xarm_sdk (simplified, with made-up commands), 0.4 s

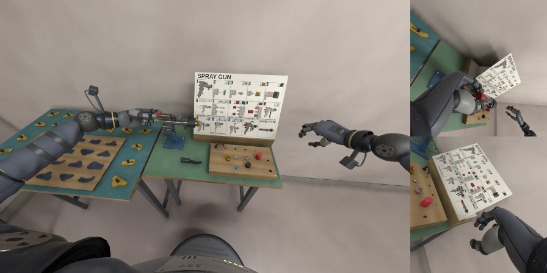R 546 -362 972, 41 1 -91, 72 60 34, 30, tips 15 24 125, 24 69 126, 6 69 125, -10 40 66, -22 39 59. L 530 252 1050, 3 -100 2, -87 -2 50, 13, tips 14 -32 125, 24 -60 126, 6 -61 126, -10 -40 65, -22 -39 59. Base. Camera 128 9 1394, 67 8 -74, 12 -99 0
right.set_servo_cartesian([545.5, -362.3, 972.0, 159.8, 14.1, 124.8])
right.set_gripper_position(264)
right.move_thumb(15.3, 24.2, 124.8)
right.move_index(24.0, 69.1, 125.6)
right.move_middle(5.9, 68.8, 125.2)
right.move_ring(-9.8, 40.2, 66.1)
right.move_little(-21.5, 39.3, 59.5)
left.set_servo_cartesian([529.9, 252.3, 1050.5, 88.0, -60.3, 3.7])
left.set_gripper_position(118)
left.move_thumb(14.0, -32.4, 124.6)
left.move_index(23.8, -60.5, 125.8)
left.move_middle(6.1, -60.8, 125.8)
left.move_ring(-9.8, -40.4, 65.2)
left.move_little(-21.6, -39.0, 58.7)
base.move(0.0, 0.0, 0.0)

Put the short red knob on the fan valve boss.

right.set_servo_cartesian([545.8, -361.8, 972.0, 159.8, 14.0, 124.9])
right.set_gripper_position(266)
right.move_thumb(15.4, 23.9, 124.8)
right.move_index(23.3, 69.7, 125.6)
right.move_middle(5.9, 69.0, 125.3)
right.move_ring(-9.8, 40.2, 66.2)
right.move_little(-21.3, 39.3, 59.6)
left.set_servo_cartesian([530.9, 253.9, 1049.9, -86.9, -72.4, 178.8])
left.set_gripper_position(0)
left.move_thumb(17.2, -55.0, 116.7)
left.move_index(22.3, -51.2, 122.5)
left.move_middle(6.1, -50.9, 120.8)
left.move_ring(-9.7, -40.1, 60.0)
left.move_little(-20.2, -40.0, 55.0)
base.move(-0.1, 0.0, 0.0)
